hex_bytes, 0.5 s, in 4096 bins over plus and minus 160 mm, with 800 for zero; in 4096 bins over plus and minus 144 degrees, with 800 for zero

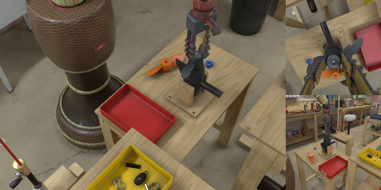R 162 882 831, 0 100 0, -87 0 -50, 46. Camera 1162, -3 81 59, 100 4 0

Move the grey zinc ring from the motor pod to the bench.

7FD7FB801802804800FF5
